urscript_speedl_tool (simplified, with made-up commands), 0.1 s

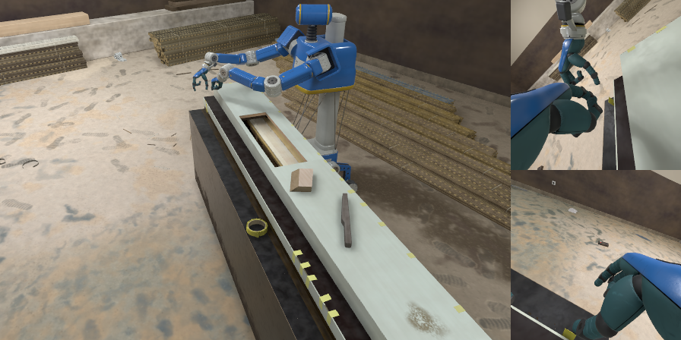R -370 1003 2584, 10 93 -34, -95 -1 -32, 43, tips 15 7 124, 15 86 125, 6 43 74. L -250 989 2468, -8 99 7, 71 10 -70, 0, tips 33 -78 94, 29 -110 121, 5 -40 64. Base. Camera 1786, 0 54 84, 100 0 0

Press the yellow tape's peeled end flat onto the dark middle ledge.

right: speedl(in_tool([-0.027, 0.067, 0.115, 0.11, -0.31, 0.04]), a=5)
right: rq_move(142)
right: set_thumb([0.000, 0.000, 0.000])
right: set_index([0.000, 0.000, 0.000])
right: set_middle([0.000, 0.000, 0.000])
left: speedl(in_tool([0.000, 0.000, 0.000, 0.00, 0.00, 0.00]), a=5)
left: rq_move(255)
left: set_thumb([0.000, 0.000, 0.000])
left: set_index([0.000, 0.000, 0.000])
left: set_middle([0.000, 0.000, 0.000])
set_base([0.000, 0.000, 0.00])
